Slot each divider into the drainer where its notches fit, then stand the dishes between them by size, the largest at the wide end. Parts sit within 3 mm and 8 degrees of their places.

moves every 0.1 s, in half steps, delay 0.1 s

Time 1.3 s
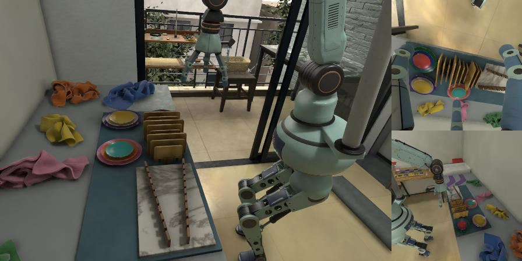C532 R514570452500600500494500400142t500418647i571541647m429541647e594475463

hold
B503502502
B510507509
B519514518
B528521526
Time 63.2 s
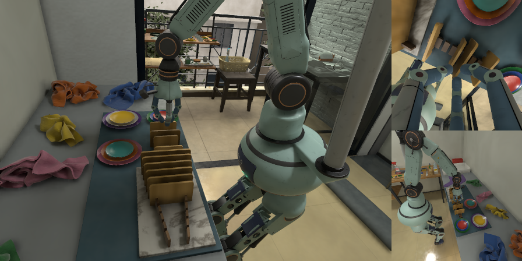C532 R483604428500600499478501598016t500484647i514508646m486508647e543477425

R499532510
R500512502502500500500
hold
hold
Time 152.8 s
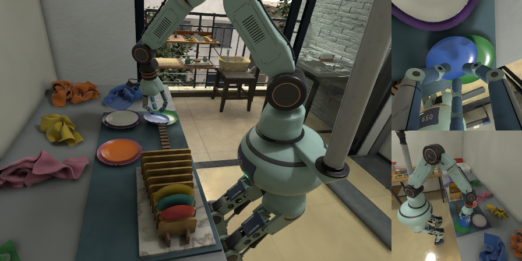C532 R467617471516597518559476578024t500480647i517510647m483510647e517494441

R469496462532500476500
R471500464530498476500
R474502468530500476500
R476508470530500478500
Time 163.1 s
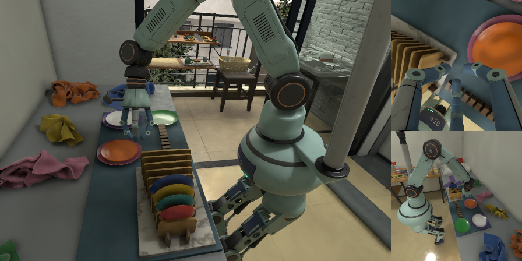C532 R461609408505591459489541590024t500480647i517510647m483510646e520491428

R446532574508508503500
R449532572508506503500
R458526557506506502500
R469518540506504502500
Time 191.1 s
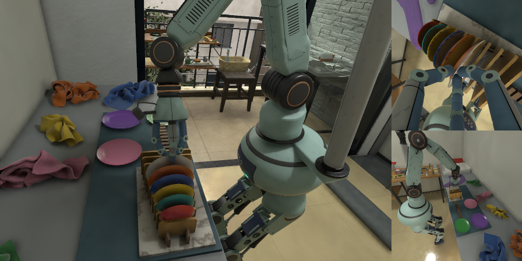C532 R493596370511591459482542589010t500484646i511506645m490506645e544477418

R500492504t500497501
R497482510m498501500
R497470514t500501500
R497464514
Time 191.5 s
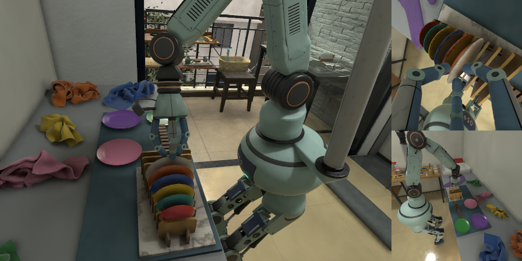C532 R492593371511591459482542589024t500479647i517510647m483510647e545477418

R497476508
hold
R500500500
hold
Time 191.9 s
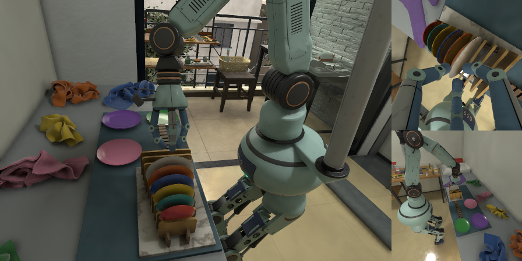C532 R492589372511591459482542589024t500480647i517510647m483510646e548476420

R500500504500498500500t500495499i505503500m495503500
R495506520500492502500t500483499i515509500m485509500
R487512537500482502500t500483500m485508500
R482518555502472504500i511506500m489506500
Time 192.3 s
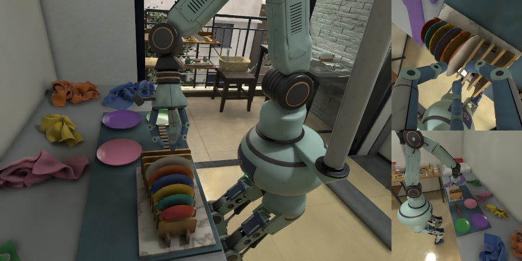C532 R491590375512591460478542588043t500469646i525515647m475515647e548476420

R479522571504466506500
R476524576504464506500
R476524574504462506500
R476524574504462506500
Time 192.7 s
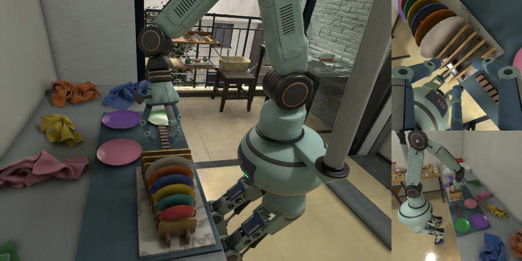C532 R487595391518592465455539580059t500462647i533519647m467519647e541478421

R478524575504464506500
R476524574506464506500
R476524574506462506500
R476524574504462506500
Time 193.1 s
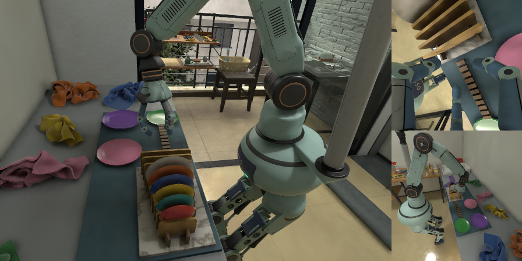C532 R481600408522594473432535564060t500462647i533519647m467519647e533482424

R478524575504464506500
R478524575504462506500
R476524574504462506500
R476524574506464506500
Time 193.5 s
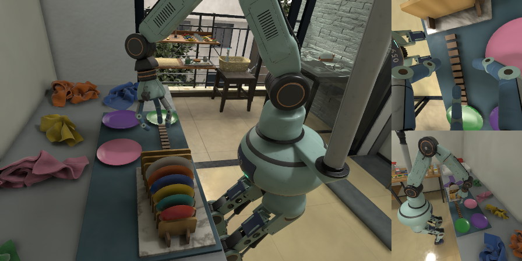C532 R477605422524595480417531545060t500462647i533519647m467519647e526486428

R478524575506464506500
R478524575504462506500
R478524577504462506500
R476524576503462508500
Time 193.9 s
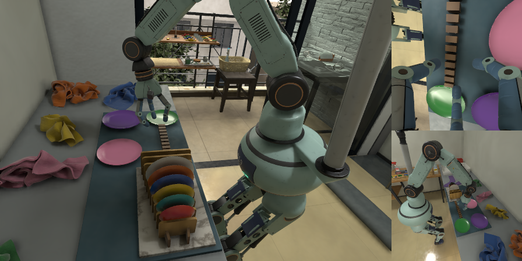C532 R471611441524597490405526518060t500462647i533519647m467519647e520491433

R476524574503464508500
R478522575506464506500
R478522577506462506500
R478524575504462506500
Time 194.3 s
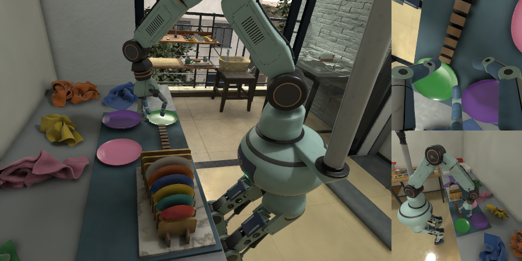C532 R467615456521598497402521494060t500462647i533519647m467519647e515495439

R479524573504464506500
R481520563504470506500
R487514543504478504500
R494506524502488502500
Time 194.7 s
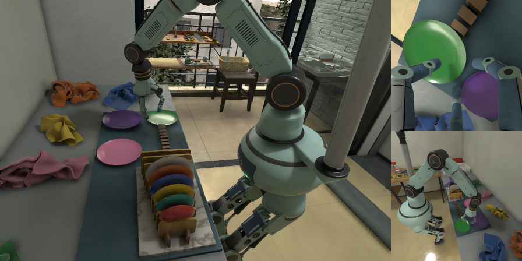C532 R462621473516599505407517467060t500462647i533519647m467519647e512500445

hold
R500500500
hold
R500504500
R500516496500494502500
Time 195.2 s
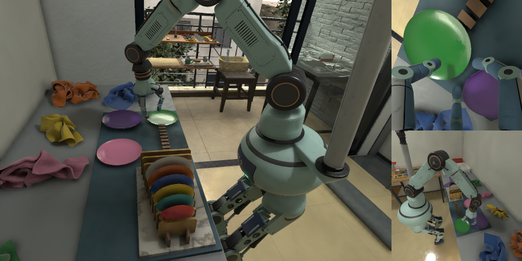C532 R461621475515599506408516464060t500462647i533519647m467519647e511501446

R501528492500488502500
R504530494
R508526501
R518516507
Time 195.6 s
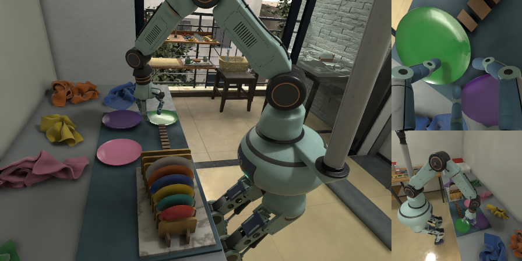C532 R462626474514599506410516459060t500462647i533519647m467519647e510502446

R527506510
R535500515
R539500517
R525498512
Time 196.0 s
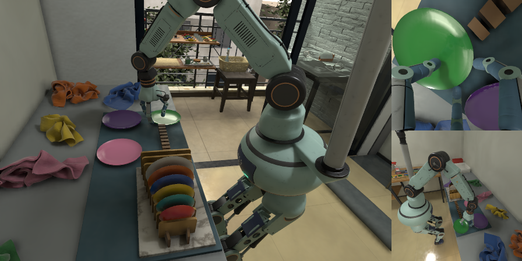C532 R467628476514599506410515460061t500462647i533520647m467520647e511501447

R510498505i499499500
R502494500m500499500
R500488500
R500480500
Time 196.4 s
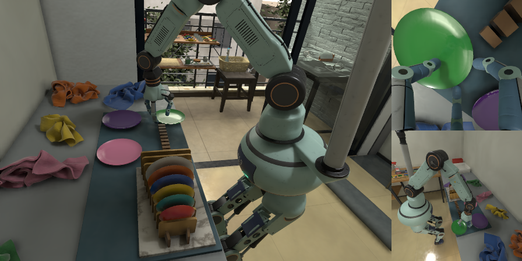C532 R470628478514599506410515460060t500462647i533519647m467519647e513500448

R498476500
R498482500
hold
hold
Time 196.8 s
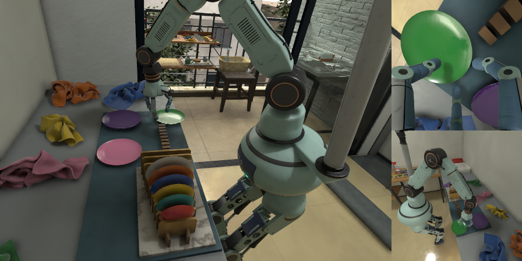C532 R470623478514599506410515460060t500462647i533519647m467519647e515498447

hold
R521498508493500512500t500513500i489494500m510494500
R543494517488500525500
R553490522486500533500t500513500i489494500m511494500
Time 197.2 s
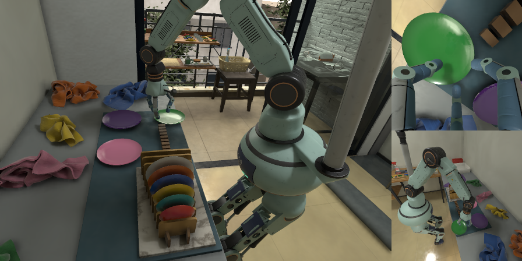C532 R473623479508600503409509459048t500469647i528516647m471516647e517496448

R553492522485502535500i495497500m509495500
R553494522486502533500t500505500i495497500m505498500
R555496522486502531500t500502499i498499499m501499499
R558496524486500533500t500506498i492495497m506497497
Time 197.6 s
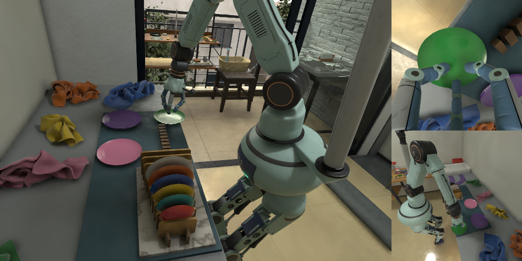C532 R484621483483598492410481461028t500479647i520512647m481511647e528488452

R562498527485500535500t500501500i499499500m501500500
R560502525483502535500t500505499i494496498m506496498
R550506524486502533500t500509496i489494495m512493495
R533520516490500525500t500498501i501501501m499500501
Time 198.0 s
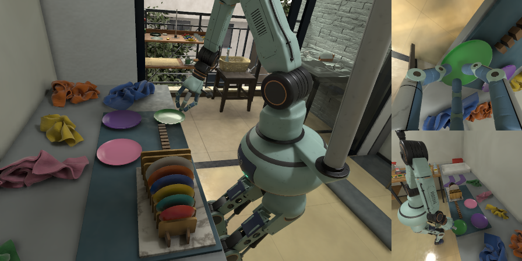C532 R495621488461590483416457466021t500482646i516509646m483510646e536487462

R518532507495498514500t500495502
R506524502
hold
hold
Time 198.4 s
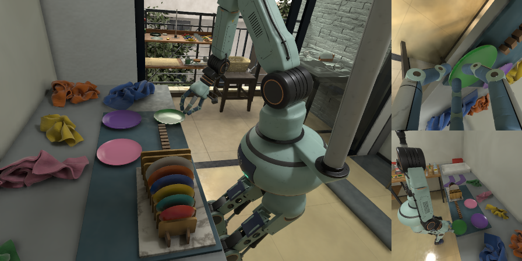C532 R500626491450584478422446468022t500481647i516510646m483509646e537492472

hold
R492506499i501500500
R484514499502502502500
R482516497
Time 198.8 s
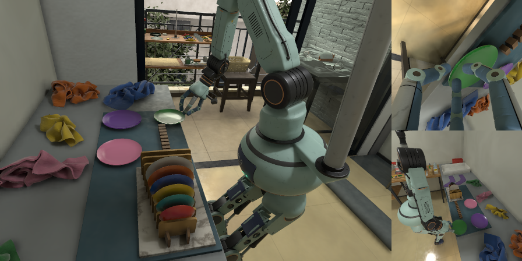C532 R498626491450584479422446468023t500480647i517510647m483510646e537492472

R486514495500500500500t500505500i496498500m504498500
R492510497
R496506498t500506500i496498500m504498500
R498502500t500506500i495497500m504498500
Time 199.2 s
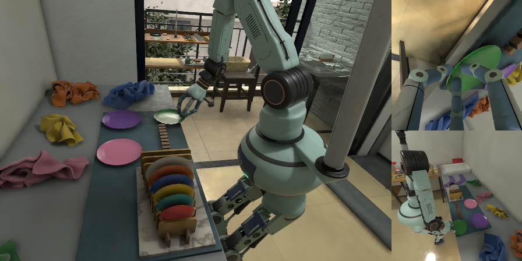C532 R496629490450584479422446468016t500484647i514508647m486508647e534495473

Rt500501500m504498500
R500500500i495497500m504497500
Ri495497500m505497500
Ri495497500m505497500
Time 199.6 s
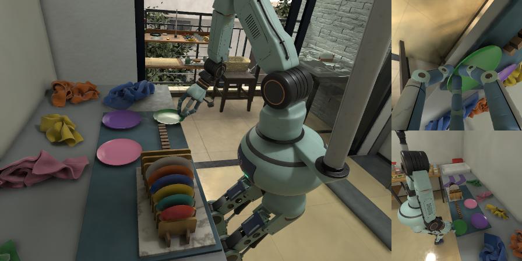C532 R496629490450584479422446468010t500486647i510506647m489507647e534495473

Ri495497499m505497499
Rt500502499i498498499m502498499
Rt500509496i491494494m509494494
Rt500515493i483490488m516490489
Rt500518490i478488483m521488484
Ri479488484
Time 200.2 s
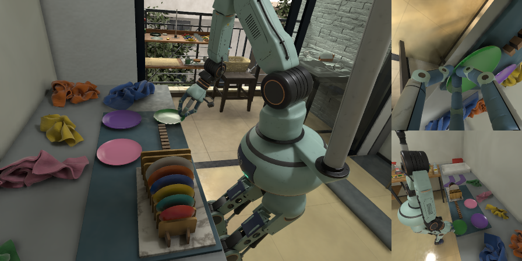C532 R496629490450584479422446468002t500487647i506504647m494504646e534495473

Rt500517490
hold
R500496500
R500480500
R500460496500502498500
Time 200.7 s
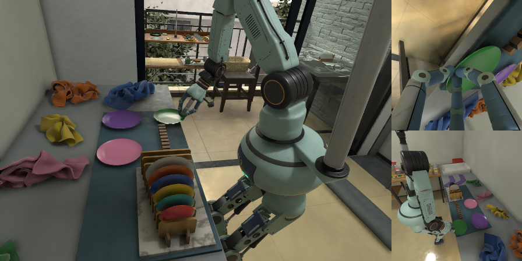C532 R496629490450584479423445468000t500488646i505503646m495503646e534495473

R499438484497510492500
R498422468493518485500
R497416456491524481500t500515492
R496416452490528479500
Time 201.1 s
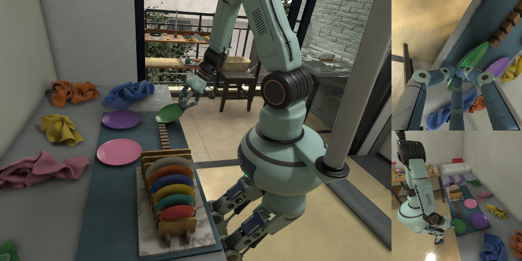C532 R496616486453586480417449475000t500490645i505503646m495503646e540485461

R496416452488530479500
R496414450488532479500
R496416452488530479500
R496416452488530479500
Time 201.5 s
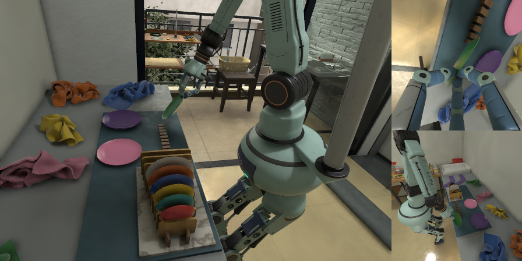C532 R495598475463591483407462498000t500491645i505504646m495504646e551475438

R496416452488530477500
R496418450486530477500
R496426446486530479500
R494436439488532479500
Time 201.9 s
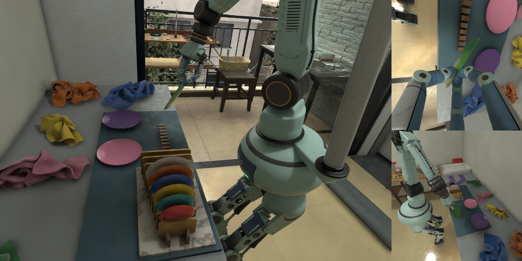C532 R495579464475595482405479522000t500491645i505504646m495504646e563472425

R493450431488532479500
R493464425486530479500
R494478419486530479500
R492490413486530477500
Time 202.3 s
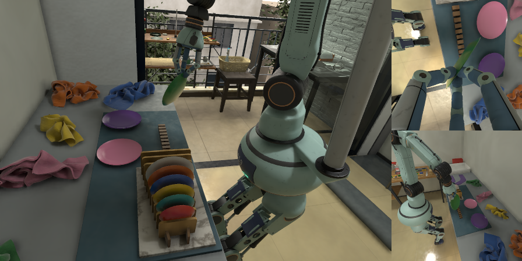C532 R494569452484597479410494543000t500491645i505504646m495504646e570471421

R493500405486530477500
R493504403488532479500
R493506403488532479500
R493508401486530479500
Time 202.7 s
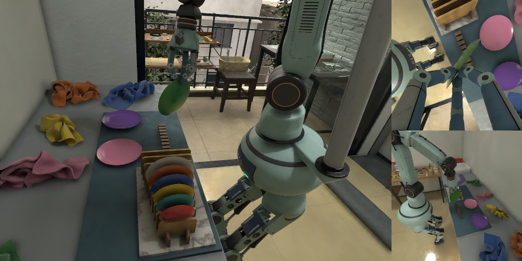C532 R493567429497596473425515564000t500491645i505504646m495504646e571471422

R491508403486530479500
R491508403486532479500
R493508403486532479500
R493508403486530479500
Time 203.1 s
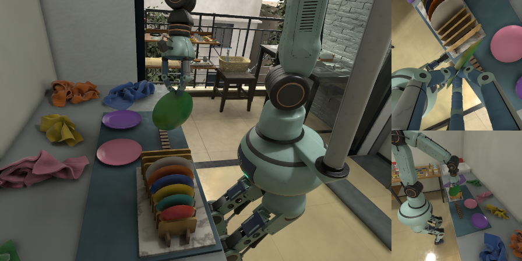C532 R492569408505593464445532577000t500490645i505504646m495504646e567471424

R493506403486530479500
R493506405486532479500
R494506419487526483500
R494506439491520487500
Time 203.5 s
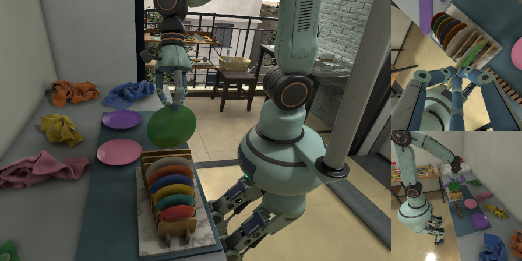C532 R492570386511589455470546583000t500490645i505504646m495504646e561472424

R497502466492512493500
R499502490496504498500
R500500500
hold
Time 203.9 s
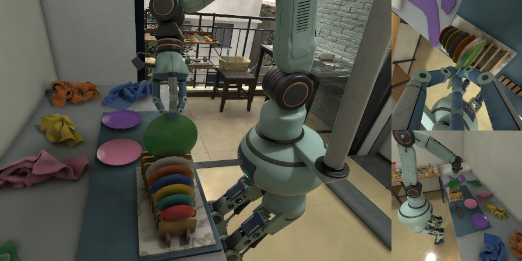C532 R491571378512586450481551584000t500490645i505504646m495504646e558473424

hold
hold
R500518498506500506500
R500536496511502511500
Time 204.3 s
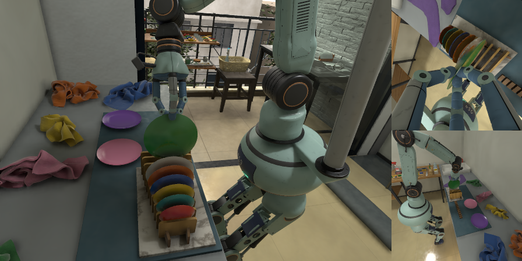C532 R491571378512586450481551584000t500490645i505504646m495504646e558473424

R500548496510502507500
R500552500
R500554502
R500554500
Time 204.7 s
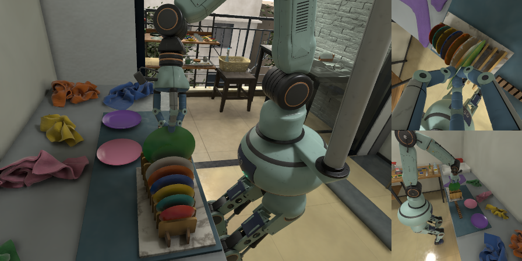C532 R491581377507589455479545587000t500490645i505504646m495504646e555473423

R500544494504500502500
R503534490510500503500
R503526492510500503500
R502520494
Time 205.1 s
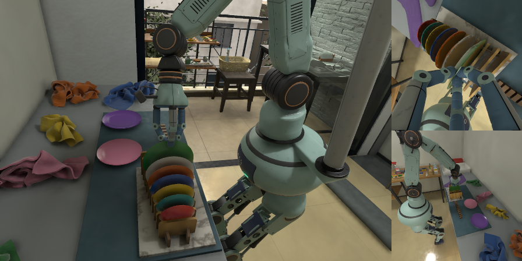C532 R491591376506591458479542588000t500490645i505504646m495504646e549475421

R502510498
hold
R500500500
hold
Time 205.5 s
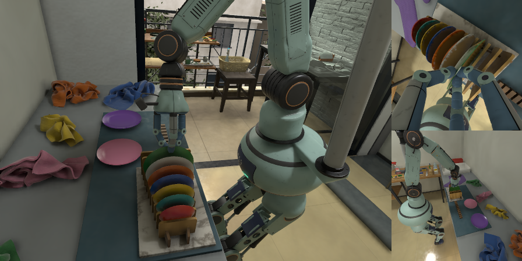C532 R491594376506591460478540589000t500490645i505504646m495504646e548476420

Rt500511494i484490489m515491489
Rt500504498i494497497m505497497
Rt500499500i501500500m499500500
R500500498t500497500i503501500m497501500
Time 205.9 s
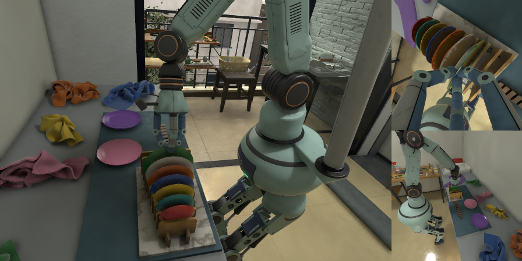C532 R491594376506591460478540589000t500490645i506504646m494504646e548476420

Rt500495500i504502500m496502500
Rt500490500i510505500m491505500
R500498502t500491501
R500492506m493503500
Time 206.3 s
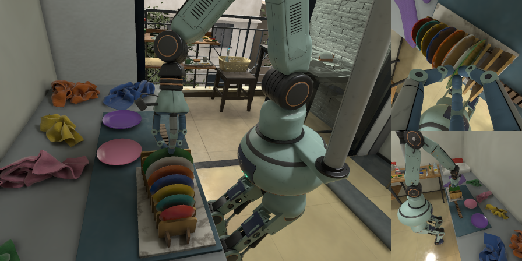C532 R491594375506591460478540589011t500483645i510507647m490507646e548476420

R499482508t500501501
R499470512502500500500
R499464514t500502500
R497476510
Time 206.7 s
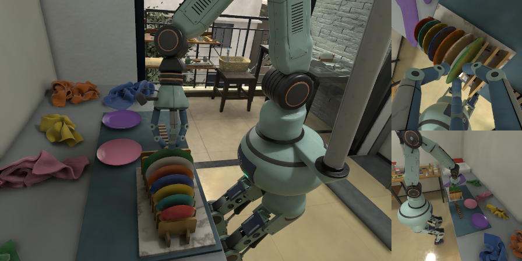C532 R491590377506592460478540589023t500480647i517510647m483510646e551475421

hold
hold
R500500498
R498500500500498500500t500505501i495497500m504498501
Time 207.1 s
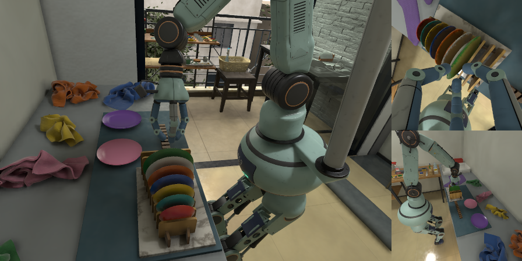C532 R491587379506592461478540589023t500480646i517510647m483510646e552474422

R481504509502488502500t500505501m508496501
R460510519504476504500t500505500i495497500m504498500
R448514524504468504500t500506499i495497499m505497499
R444516526504466506500t500506498i494496497m506496497
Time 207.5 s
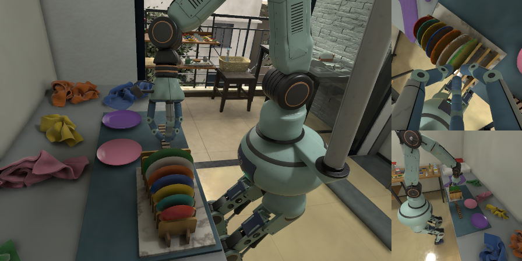C532 R488587380507592462472539588014t500485647i513508647m487508647e548476421

R446518526506466506500t500503500i498498500m502498500
R446520526506466506500t500505497i493496496m507496496
R446522524506464506500t500499501i501501501m499501501
R448524524506464506500
